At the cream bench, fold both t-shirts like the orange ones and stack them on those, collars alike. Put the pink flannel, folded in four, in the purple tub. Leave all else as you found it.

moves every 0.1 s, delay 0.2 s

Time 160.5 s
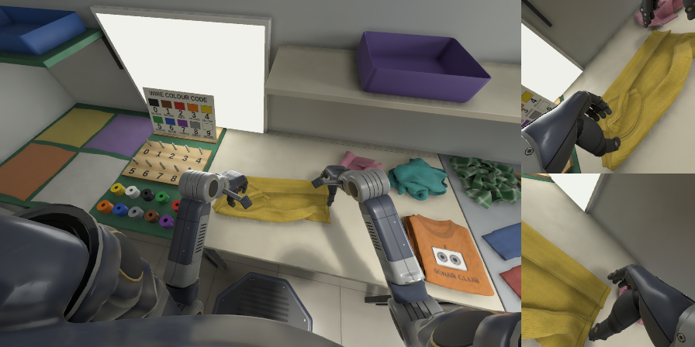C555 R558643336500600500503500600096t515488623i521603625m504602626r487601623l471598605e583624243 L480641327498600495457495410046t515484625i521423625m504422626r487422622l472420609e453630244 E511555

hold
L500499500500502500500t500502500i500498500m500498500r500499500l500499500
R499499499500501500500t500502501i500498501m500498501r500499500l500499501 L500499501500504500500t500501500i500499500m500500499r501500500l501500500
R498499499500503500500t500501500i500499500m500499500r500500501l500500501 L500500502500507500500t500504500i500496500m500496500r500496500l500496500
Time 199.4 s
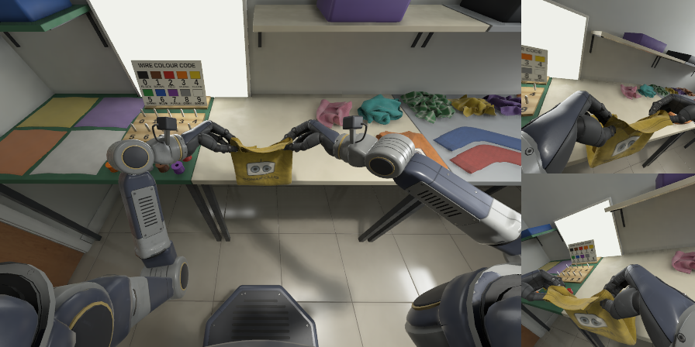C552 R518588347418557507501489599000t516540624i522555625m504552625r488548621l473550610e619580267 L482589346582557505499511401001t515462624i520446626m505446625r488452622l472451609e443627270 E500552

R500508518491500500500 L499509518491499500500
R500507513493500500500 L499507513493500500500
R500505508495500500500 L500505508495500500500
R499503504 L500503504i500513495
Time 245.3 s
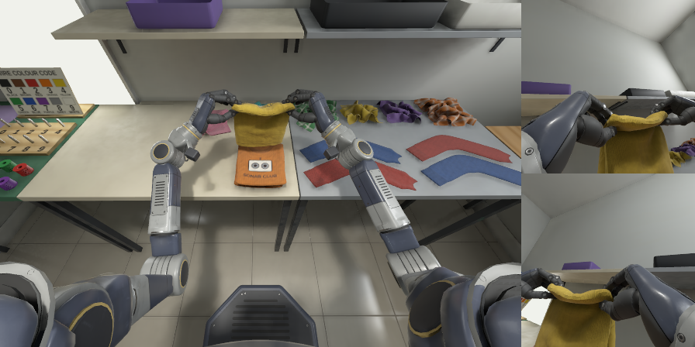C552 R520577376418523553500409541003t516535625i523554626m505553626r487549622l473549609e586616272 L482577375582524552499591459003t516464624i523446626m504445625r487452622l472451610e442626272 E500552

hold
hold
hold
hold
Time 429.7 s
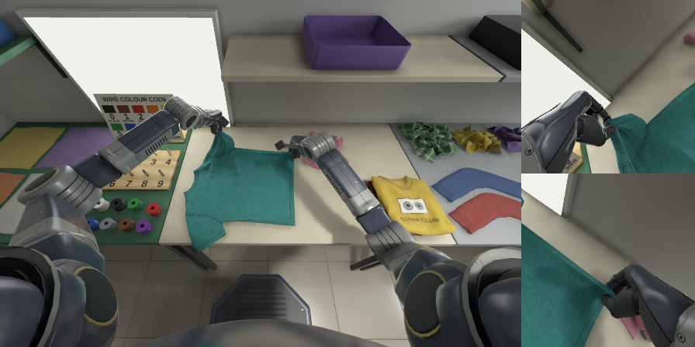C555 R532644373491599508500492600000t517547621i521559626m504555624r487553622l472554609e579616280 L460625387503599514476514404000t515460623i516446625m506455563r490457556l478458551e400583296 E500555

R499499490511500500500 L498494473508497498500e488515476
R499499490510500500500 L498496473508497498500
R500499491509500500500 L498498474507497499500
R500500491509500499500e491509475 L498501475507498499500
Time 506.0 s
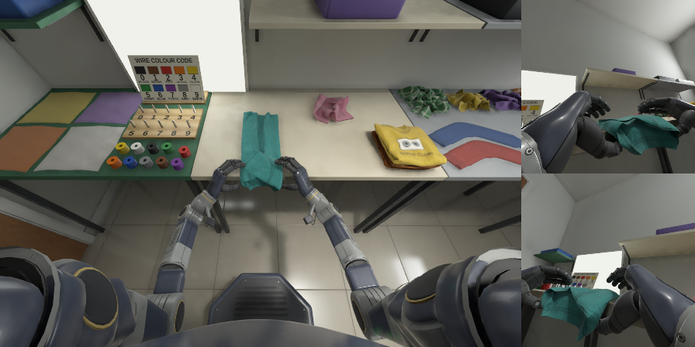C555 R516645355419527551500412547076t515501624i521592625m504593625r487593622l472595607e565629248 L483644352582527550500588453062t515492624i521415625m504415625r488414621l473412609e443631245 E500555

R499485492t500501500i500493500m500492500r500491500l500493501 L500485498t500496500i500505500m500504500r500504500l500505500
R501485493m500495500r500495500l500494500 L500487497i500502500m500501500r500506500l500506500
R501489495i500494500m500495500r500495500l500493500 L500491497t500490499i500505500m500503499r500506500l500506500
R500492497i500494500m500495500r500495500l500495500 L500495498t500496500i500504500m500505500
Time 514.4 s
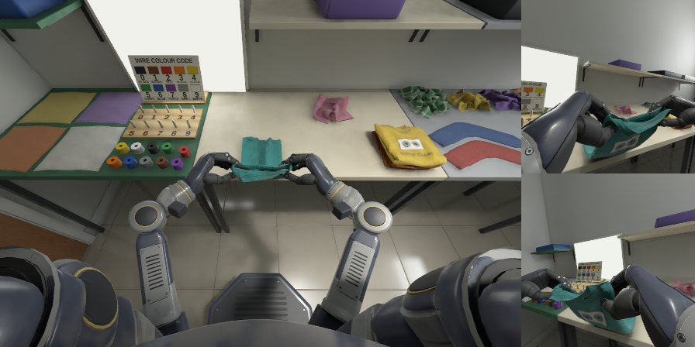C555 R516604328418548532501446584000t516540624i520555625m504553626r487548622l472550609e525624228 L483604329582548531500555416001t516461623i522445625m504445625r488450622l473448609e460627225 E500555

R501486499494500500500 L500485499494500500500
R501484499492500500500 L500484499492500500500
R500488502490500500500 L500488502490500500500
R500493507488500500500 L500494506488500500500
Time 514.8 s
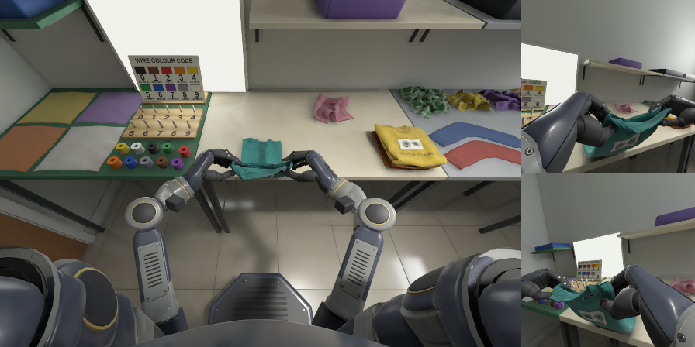C555 R516600328418550529501450587000t516540624i520555625m504553626r487548622l472550609e530626230 L483600329582550528500550413001t516461623i522445625m504445625r488450622l473448609e457628228 E500555

R500497516487500500500 L501497515487500500500
R500500524487500500500 L501499524487501500500
R501501527488500501500e575493539 L500501528488500500500
R501501527488500501500e561486540 L500501527488500500500
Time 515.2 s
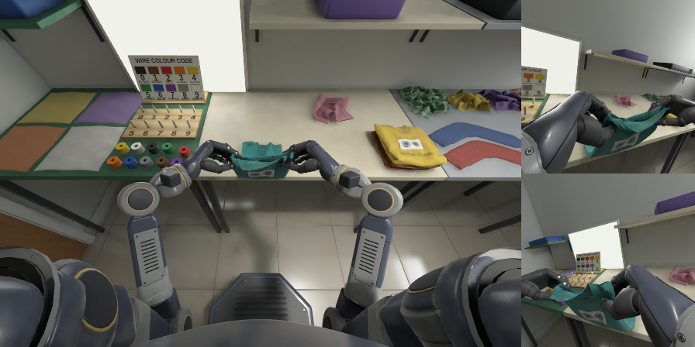C555 R516597331418554520500466594000t516540624i520555625m504553626r487548622l472550609e551631239 L484597332582554519500534406001t516461623i522445625m504445625r488450622l473448609e448631240 E500555

R500502525488500500500e544483539 L500502524488500500500
R499503523488501500500e530483535 L499503523488499500500
R500506523488501500500 L499506523488499500500
R501507522489500500500 L500508522489500500500
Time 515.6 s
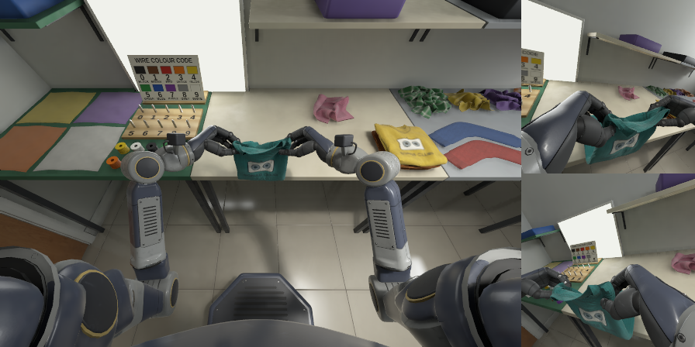C555 R515598343418557509500485599000t515540624i520555625m504553626r487548622l472550609e578625256 L484598343582557508499516401001t516461623i522445625m504445625r488450622l473448609e437629258 E500555

R501507519490500500500 L500508519490500500500
R500507516492501500500 L499507516492500500500
R500506511494501500500 L500506511494500500500
R500504507496500500500 L500504507496499500500
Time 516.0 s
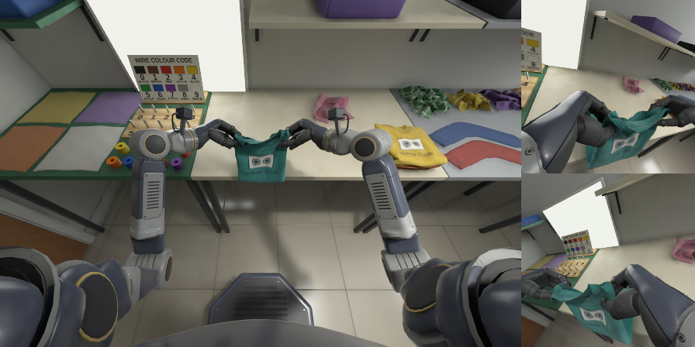C555 R516601352418558499500502600000t515540623i520555625m504553626r487548622l472550609e585618268 L484601353582557498499498400001t516461623i522445625m504445625r488450622l473448609e432625270 E500555

R500501503 L500502503
R500500500
L500499499500500500500
hold
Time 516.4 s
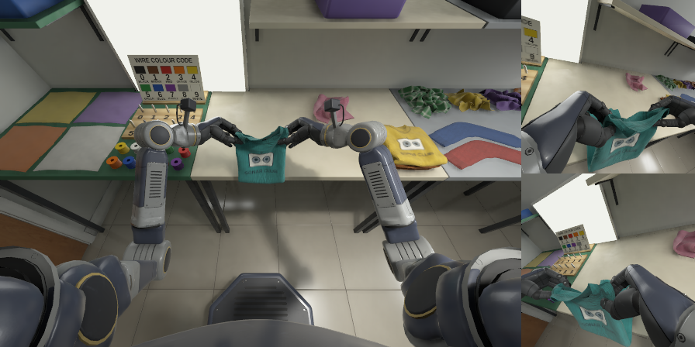C555 R516603356418557495500509600000t515540623i520555625m504553626r487548622l472550609e586616273 L484603357582557495500492400001t516461623i522445625m504445625r488450622l473448609e431623273 E500555

hold
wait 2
R500500498 L500500497 B501500500
R500500495 L500500495 B504500500
R500499492 L500500492 B507500500
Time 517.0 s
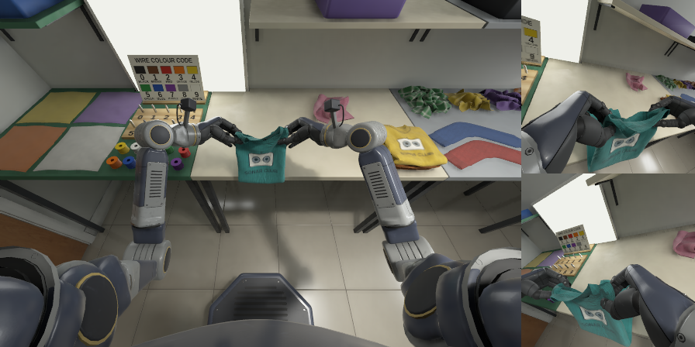C555 R516603356418557495500508600000t515540623i520555625m504553626r487548622l472550609e586616272 L484603357582557495500491400001t516461623i522445625m504445625r488450622l473448609e431623274 E500555

R500500491 L500500491 B509500500
R500500489 L500500489 B511500500
R500499486 L499499486 B513500500
R500499485 L499499485500501500500 B514500501
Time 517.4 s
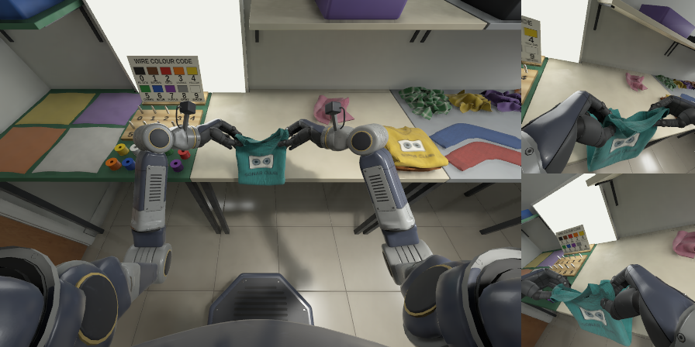C555 R516603353418557496501508600000t515540623i520555625m504553626r487548622l472550609e585618271 L484603354582557495500491400001t516461623i522445625m504445625r488450622l473448609e432624272 E500555

R500500485 L500499485 B514500501
R500500484 L500500485 B515500500
R499499484e499504490 L500500485 B514500500
R500499486 L500499486 B513500500
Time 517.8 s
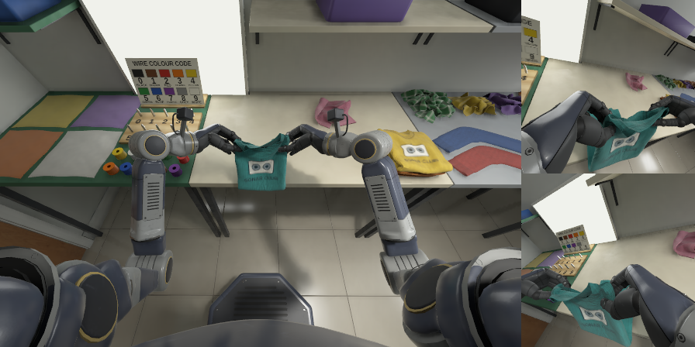C555 R516603347418557496501508600000t515540623i520555625m504553626r487548622l472550609e584620266 L484603348582557495499491400001t516461623i522445625m504445625r488450622l473448609e433626267 E500555

R500500487 L500499487 B512500500
R500499489 L500499489 B510500500
R500499492 L500499492 B507500500
R500500494 L500499494 B505500500
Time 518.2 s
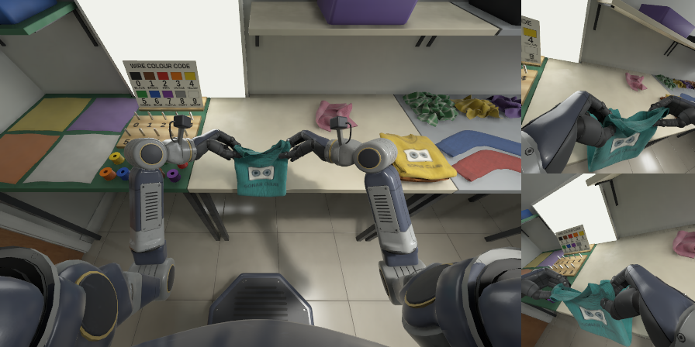C555 R516603341418557496501508600000t515540623i520555625m504553626r487548622l472550609e582622261 L484603342582557495499491400001t516461623i522445625m504445625r488450622l473448609e435627263 E500555

L500499496
L500500498
hold
hold
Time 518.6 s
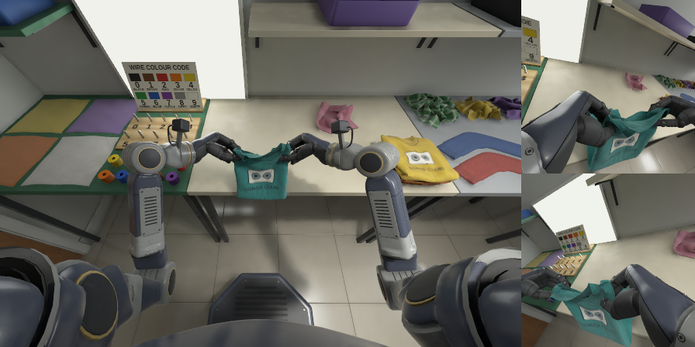C555 R516603339418557496501508600000t515540623i520555625m504553626r487548622l472550609e581623259 L484603340582557494499491400001t516461623i522445625m504445625r488450622l473448609e435628261 E500555

hold
hold
hold
hold
hold
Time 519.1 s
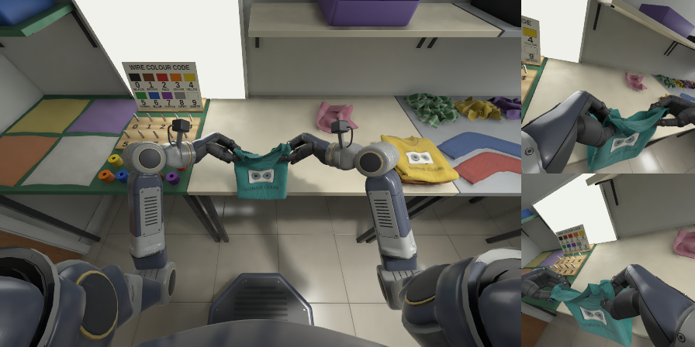C555 R516603339418557495500508600000t515540623i520555625m504553626r487548622l472550609e581623260 L484603340582557494499491400001t516461623i522445625m504445625r488450622l473448609e435628261 E500555

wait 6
R500501502498500500500 L500501502498500500500
R500503506496500500500 L500503506496500500500
R501505510493500500500 L501506510493500500500
R502508513490500500500 L501508513491500500500
R501511516488500500500 L500510516488500500500
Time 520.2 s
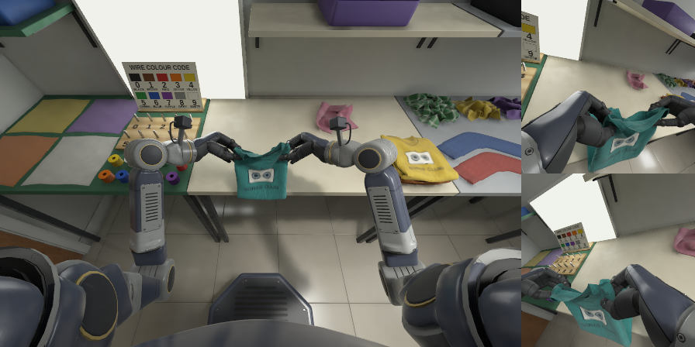C555 R516605341418557493500513599000t515540623i520555625m504553626r487548622l472550609e582622262 L484604342582557492499487401001t516461623i522445625m504445625r488450622l473448609e435627263 E500555

R501513518487500500500 L500512518487500500500
R501514519487501500500 L500514519486499500500
R500514518486501500500 L501515518486499500500
R500515518486500500500 L500515518486500500500
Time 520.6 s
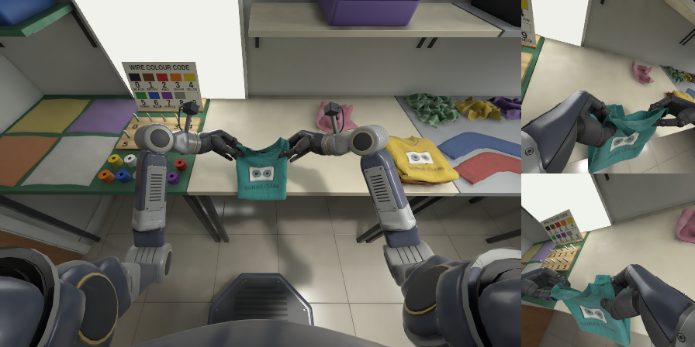C555 R517610348418555482500531595000t515540623i520555625m504553626r487548622l472550609e586617270 L484609349582554482499469405001t516461623i522445625m504445625r488450622l473448609e432624272 E500555

R501516518486500500500 L500516518486500501500
R500517518486500500500 L500517518486500501500
R500519517486500500500 L500518518487500500500
R500520517487500500500 L499520518487500500500
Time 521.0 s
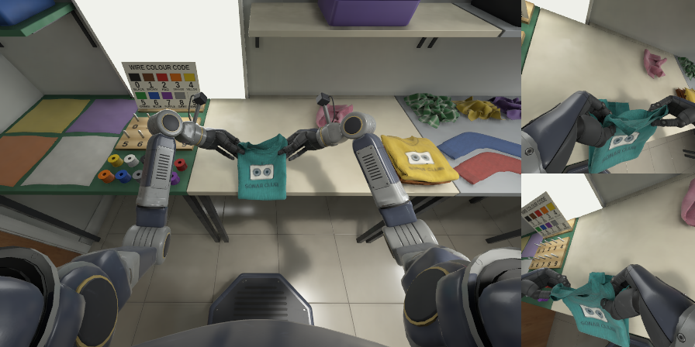C555 R517617356418549471500551586000t515540623i520554625m504553626r487548622l472550609e587611280 L484617357582549470499449414001t516461623i522445625m504445625r488450622l473448609e430619281 E500555

R500520517487501500500e495484523 L500521516486500500500
R500520516486501500500 L500521515486499500500
R501521514486500500500 L500520514487499500500
R500519511488500500500 L500518512488500501500
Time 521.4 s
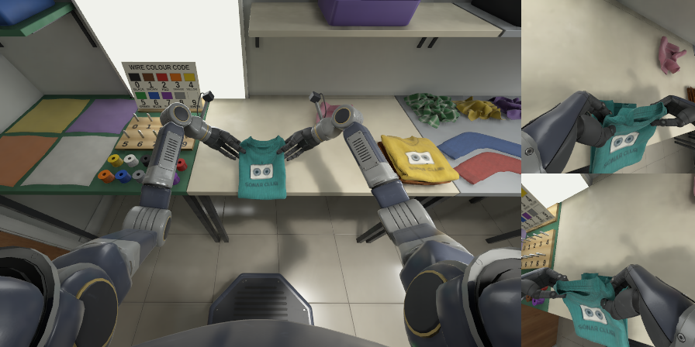C555 R517625364418542462500568573000t515540623i520554625m504553626r487548622l472550609e585605290 L484625365582542460499432427001t516461623i522445625m504445625r488450622l473448609e431612290 E500555

R500516509490500499500 L499517510490500501500
R500512507493500499500 L500513507493500500500
R500509504495500500500 L500508504495499500500
R500504501 L500504501
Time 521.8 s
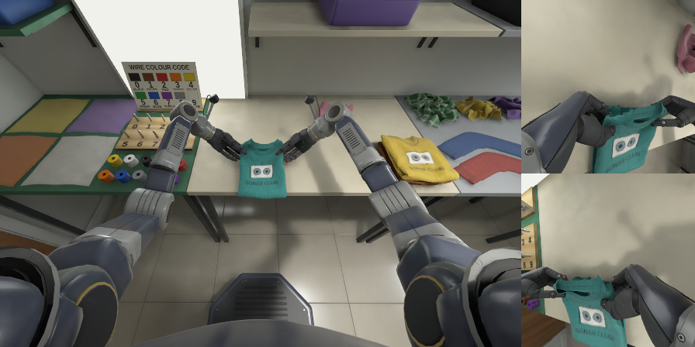C555 R517633369418534454500580560000t515540623i520554625m504553626r487548622l472550609e579599298 L484633370582534453499420440001t516461623i522445625m504445625r488450622l473448609e433605299 E500555

hold
hold
hold
R500500499
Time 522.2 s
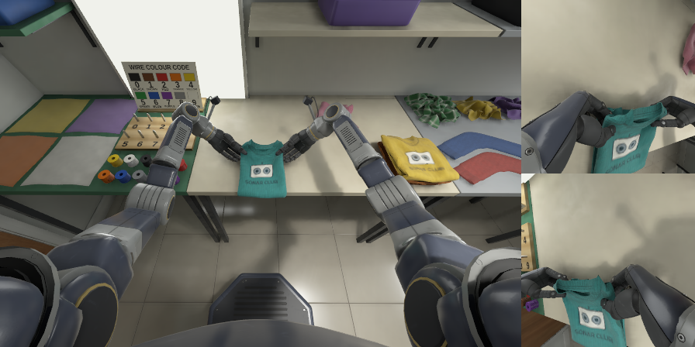C555 R517635370418533453500582557000t515540623i520554625m504553626r487548622l472550609e577598301 L485635371582533453500418442001t516461623i522445625m504445625r488450622l473448609e434603301 E500555

hold
Rt502519493i500490496m501494497l500501500 Lt502483493i498511496m500506498
Rt501510497i500495498m500498498r500504500l500504500 L500498499t501490497i499505498m500502499r500497500l499496500
Rt501500500i500501500m500503499r500508500l501506500 Lt500499500i499500500m500498500r500493500l500494500
Rt500496500i500503500m500504499r500508500l500507500 Lt500503501i500498500m500497500r500492500l500494500
Rt500496501m500504500r500506500l499506500 Li500498500l500495500
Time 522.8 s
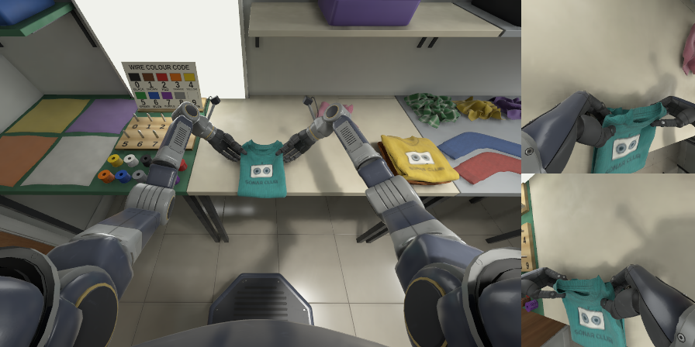C555 R517635370418533453500582558000t515540624i521555625m504554626r487550622l472552609e577598301 L484635371582533453500418442002t515461623i521445625m504445625r488449622l472447609e434603301 E500555

Rt499496501l500505500
R500498499t500496500i500504500m500504500r500505500l500506500 Lt500504501i500496500m500497500r500496500l500495500
Rt500497500i500503500m500503500 Lt500503500i500497500
hold
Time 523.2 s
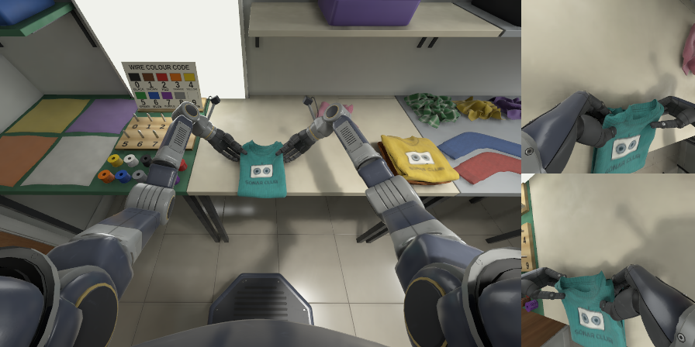C555 R517635370418533453500582557007t515535625i521558625m504558625r487558622l472560609e577598301 L485635371582533453500418442007t515464624i521442625m504442625r488442622l472440609e434603301 E500555

hold
R499499499t500497500i500503500m500503500r500503500l500503500 Lt500504500i500497500m500496500r500497500l500497500
R499498499t500497500 L500498499
hold
Lt500501500
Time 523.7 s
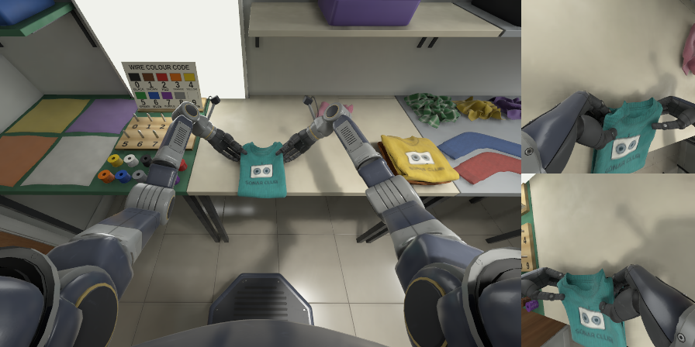C555 R517635370418533453500582558014t515533624i521561625m504561625r487562622l472564609e577598301 L484635371582533453500418442014t515467624i521439625m504439625r488438622l473436609e434603301 E500555

Rt500496500i500504500m500504500r500503500l500503500 Lt500503500i500497500m500497500r500497500l500496500
R500499499 L500499499i500497500
Lr500497500
Rr500501500
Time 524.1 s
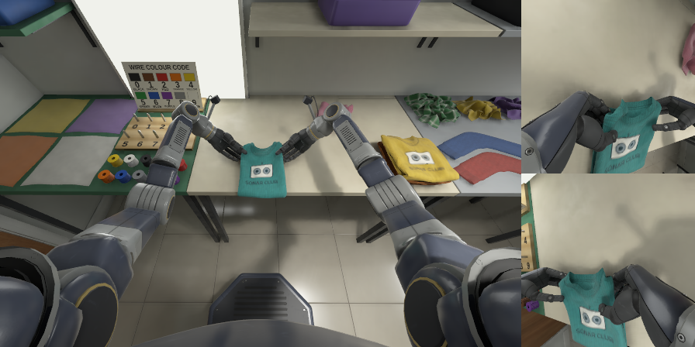C555 R517634370418533453500582558022t515529624i521565625m504565625r487565622l472567609e577598301 L485634371582533453500418442022t515471624i521435625m504435625r488435622l473432609e434603301 E500555

R503499499t500499500m500501500r500501500l501502500 L497498499t500501500i500499500m500499500
R507499500r500501500 L493498500r500499500
R512498501t500498500i500502500m500502500r500503500l500503500 L487498501t500503500i500497500m500497500r500498500l500498500
R518497502 L482498502i500498500
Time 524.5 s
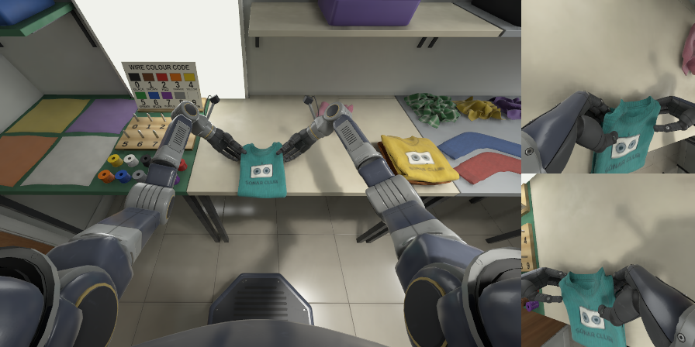C555 R518634370418533453500582558026t515526624i521567625m504567625r487567622l473570609e577597301 L484634371582533453500418442025t515473624i521433625m504433625r488433622l473430609e433603301 E500555

R523494501503500500500t500495500i500505500m500504500r500505500l500504500 L477495501503500500500t500505500i500496500m500495500r500495500l500495500
R527491499509500500500m500504500 L473491499509500500500
R525489497513500500500t500495500i500505500m500505500r500505500l500505500 L474488496513500500500t500505500i500495500m500496500r500495500l500495500
R518488496514500500500r500503500l500503500 L482488495514500500500e487511485
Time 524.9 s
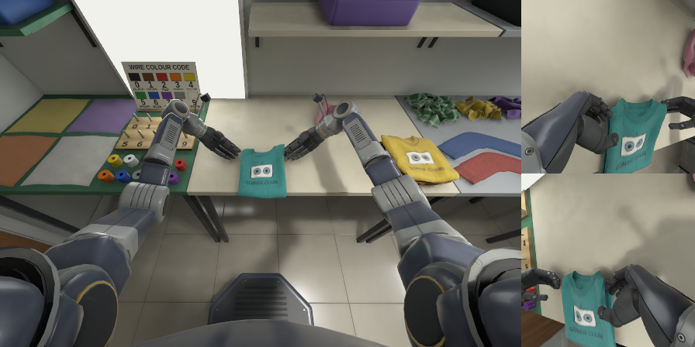C555 R526633371418534454500580560032t515523624i521571625m504570625r487571622l472573609e580596300 L475633372582535454500420440033t515477624i521430625m504429625r488429622l473427609e431602301 E500555

R512489494514500500500t501496500i500504500m500504500r500504500l500504500 L489489493514501500500t500504500i500496500m500496500r500496500l500496500
R509490491514500500500e513512479 L492489491514501500500
R507490488514500500500t500496500i500503500m500504500r500503500l500504500 L493490488514500500500t500504500i500497500m500496500r500497500l500497500
R506490485515500500500m500502500 L494490485514500500500
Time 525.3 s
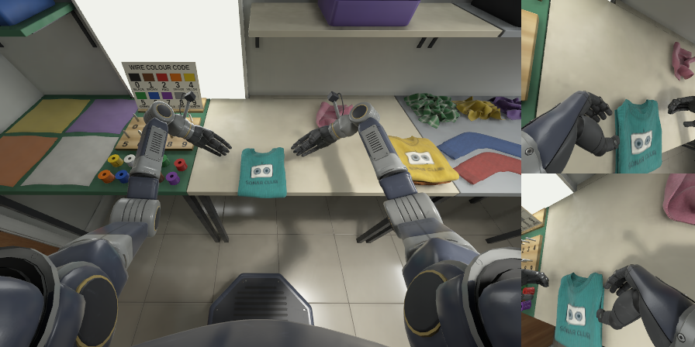C555 R534629370418544463500565576042t515519624i521576625m504575625r487576622l472578609e587601292 L468628370581544462499435424042t515482624i521425625m504425625r488424622l473422609e425607294 E500555

R505491484515500500500t500497500i500503500m500503500r500503500l500503500 L495491484515500499500t500503500i500497500m500497500r500497500l499497500
R504492485515500500500t500498500 L496493484515500499500
R503495485514500500500t500497500i500503500m500503500r500503500l500502500 L497495485515500500500t501503500i500497500m500498500r500497500l500497500
R502497486514500500500t500498500 L497496486514500500500
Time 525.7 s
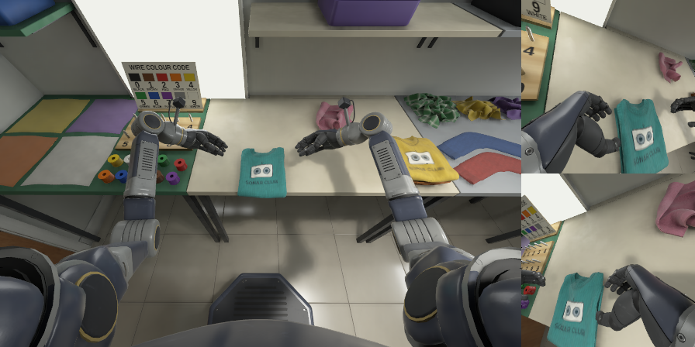C555 R536625364418551474501546589049t515515624i521579625m504579625r487579622l472582609e590609281 L465625365582551473500454411049t514485624i521422625m504421625r488421622l473419609e425615284 E500555

R502498487514500500500t500498500i500502500m500502500r500502500l500502500 L498498486514500500500i500498500m500498500r500498500l500498500
R502499487514500500500 L498500486514500500500t500501500
R501500487515499500500t500498500i500502500m500502500r500502500l500502500 L498500487515500499500t500502500i500498500m501498500r500498500l500498500
R501501486515499500500m500501500e487514474 L498500487515501499500l500499500
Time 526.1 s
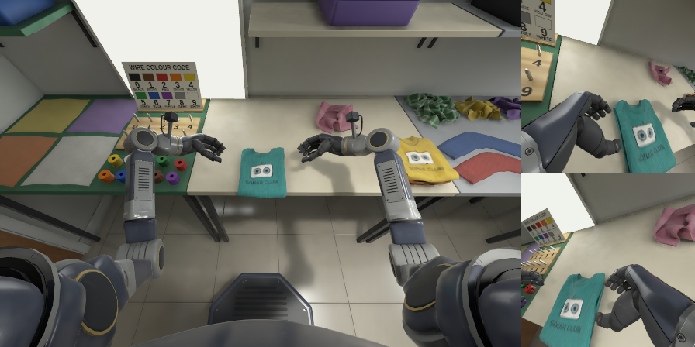C555 R537624359418556486501526597054t515513624i521581625m504581625r487582622l472584609e588617269 L464624359582556485500474403054t515487624i521419625m503419625r488418622l473416609e428622273 E500555

R501501486514500501500t500498500i500502500m500502500r500502500l500502500 L499501487514501500500t500502500i500498500m500498500r500498500l500499500
R500502487514500501500l500501500 L499502487514500500500
R500503487514500500500t500498500l500501500 L499503486514500500500t500501500i500498500l500499500
R501504486514500500500 L499504486514500500500t500501500
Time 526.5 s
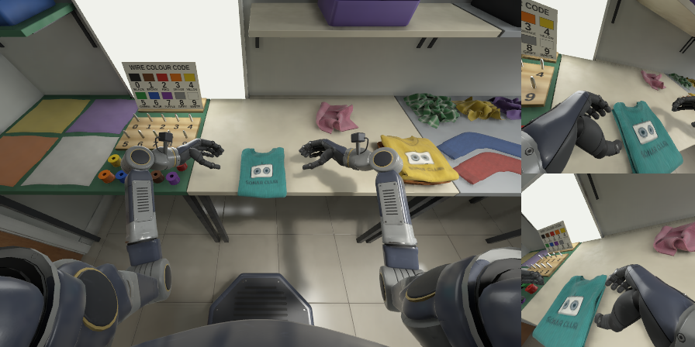C555 R538624354418557498501504600057t515511624i521583625m504583625r487584622l472586609e581624258 L463624355582558497499496400057t515489624i521417625m504417625r487416622l473414609e433627262 E500555

R501504487514500500500i500501500r500501500 L500505487513500500500t500501500m500499500r500499500l500499500
R500504489512500500500 L500505489512500499500
R500504491509500500500 L500504491510500499500
R500504493507500500500 L500503494507500500500
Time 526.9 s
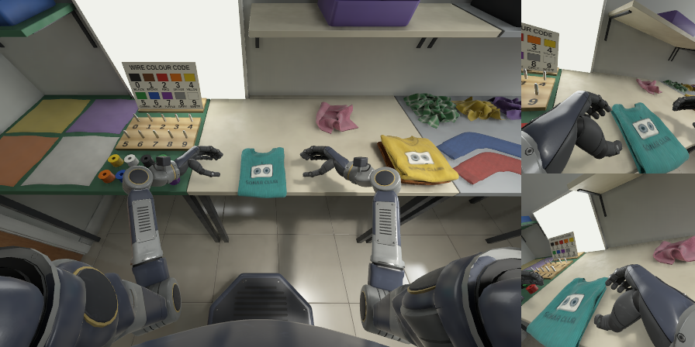C555 R538626349418556511501483598059t515509624i521584625m504584625r487585622l472587609e569629247 L463626350582557509500517401060t515490624i521416625m504416625r487416622l472413609e440630251 E500555

L500502496504500500500
R499500498501499500500
hold
hold
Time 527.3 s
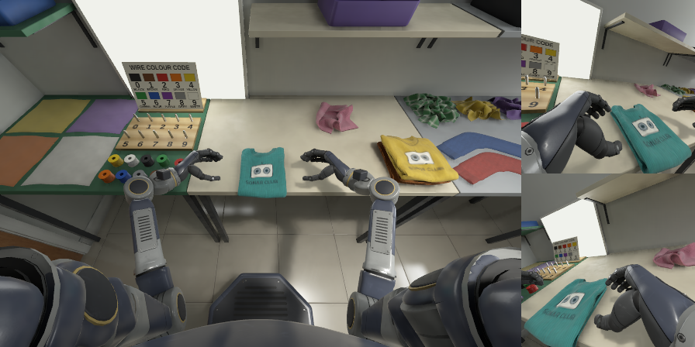C555 R538627348418555516501474597060t515509624i521584625m504584625r487585622l472587609e561630244 L463628348582555515500526403060t515490624i521416625m504416625r487415622l472413609e444631246 E500555

R500500499 B499500500
B490500500
B475500500
B463500500
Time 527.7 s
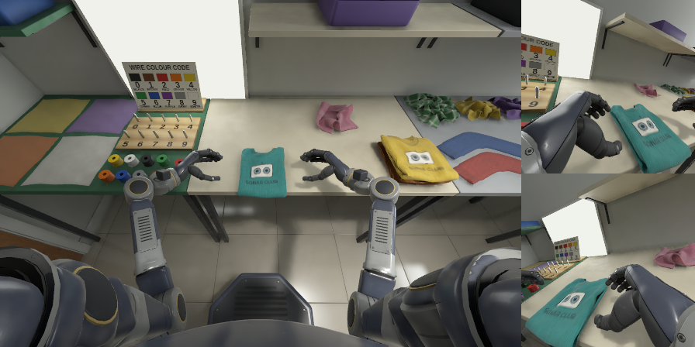C555 R538628347418555515500475597060t515509624i521584625m504584625r487585622l472587609e561630244 L463628348582555515500526403060t515490624i521416625m504416625r487415622l472413609e444631246 E500555

B460500500
B467500500
B483500500
hold
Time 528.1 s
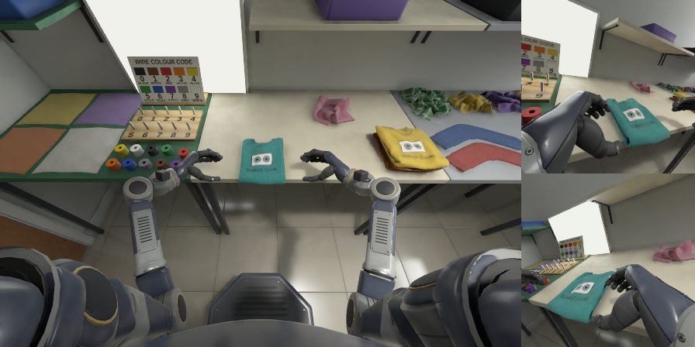C555 R538627348418555515501474597060t515509624i521584625m504584625r487585622l472587609e561630247 L463627348582555515500526404060t515490624i521416625m504416625r487415622l472413609e445631249 E500555

hold
R500502502500500500500
R500498497
hold
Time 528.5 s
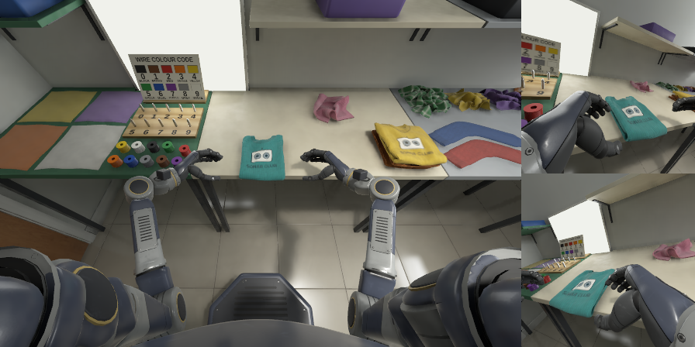C555 R538628347418555515501475597060t515509624i521584625m504584625r487585622l472587609e562630243 L463628348582555514500525403060t515490624i521416625m504416625r487415622l472413609e444631245 E500555

hold
R500500500
hold
L500500499
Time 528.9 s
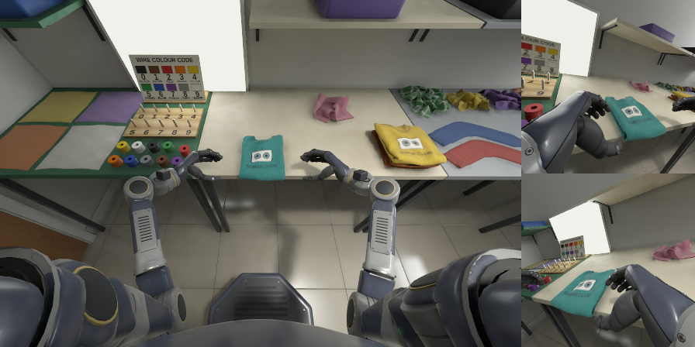C555 R538627348418555515501474597060t515509624i521584625m504584625r487585622l472587609e561630244 L463628348582555515500526403060t515490624i521416625m504416625r487415622l472413609e444631246 E500555

hold
R500500498502500500500 L500500498502500500500
R500502498504500500500 L500502498504500500500
R500504498506500500500 L500504498506500500500
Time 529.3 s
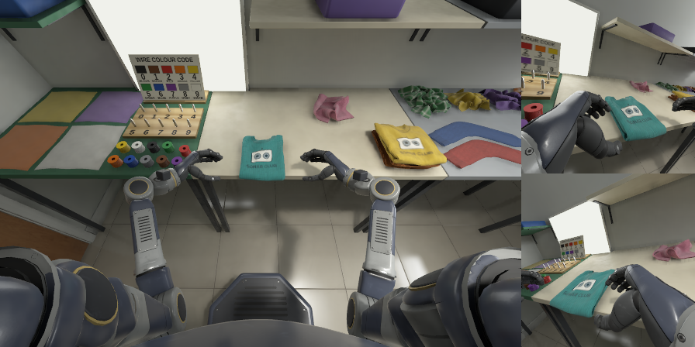C555 R538628347418555515501474597060t515509624i521584625m504584625r487585622l472587609e561630244 L463628348582555515500526403060t515490624i521416625m504416625r487415622l472413609e444631246 E500555

R500506497509500500500 L500505497509500500500
R499507497511500500500 L501507497511500500500
R499508497513500500500 L502509497513500500500
R498509497514500500500 L502509497514500500500
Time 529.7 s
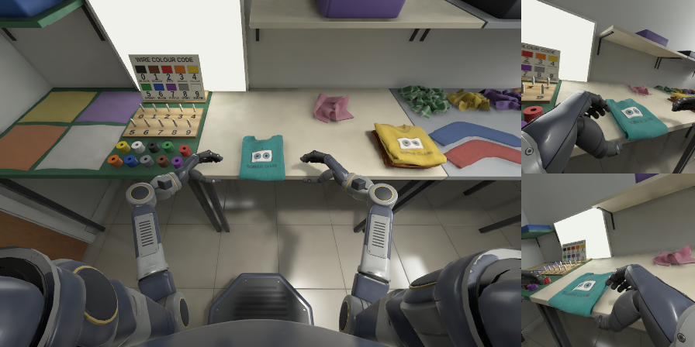C555 R538630347418553522501463593060t515509624i521584625m504584625r487585622l472587609e557631242 L463630347582553521500537407060t515490624i521416625m504416625r487415622l472413609e446631243 E500555

R498510497514500500500 L503509497514500500500
R498510497514500500500 L504510497514500500500
R497509498514500499500 L504510498515500500500
R497509498514500499500 L504510498515500500500
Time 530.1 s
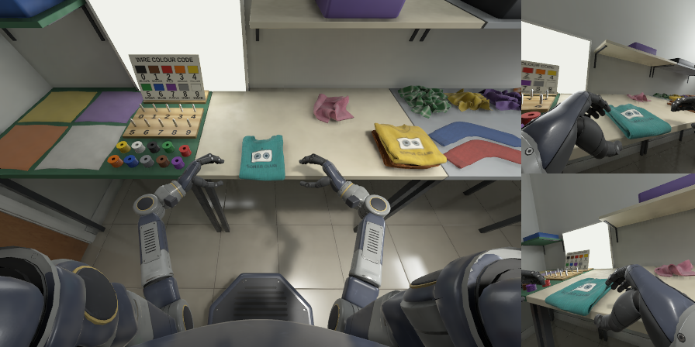C555 R537634346418547532501445583060t515509624i521584625m504584625r487585622l472587609e550631240 L464634347582548531500555416060t515490624i521416625m504416625r487415622l472413609e450631240 E500555

R496510498515500500500 L505510498514500500500
R493511501516500500500 L508511501515500500500
R490512504517500500500 L511512504517501500500
R487513507517500500500 L513512507517501500500
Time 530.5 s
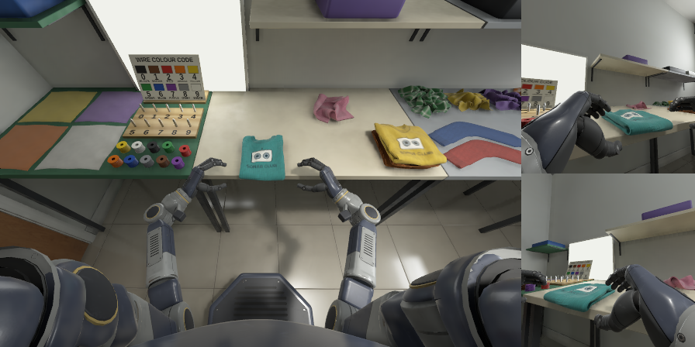C555 R536638346418539542501428569060t515509624i521584625m504584625r487585622l472587609e548630239 L466638347582540541500572431060t515490624i521416625m504416625r487415622l472413609e450630239 E500555

R485512509516500500500m500501500l500501500 L515511509516500500500t500501500
R484508509511500499500 L516508508512499501500
R483504507506500499500t500498500i500502500m500502500r500502500 L517504507506499501500t500502500i500498500m500498500r500498500l500499500
R481500504l500501500 L520501505502500500500
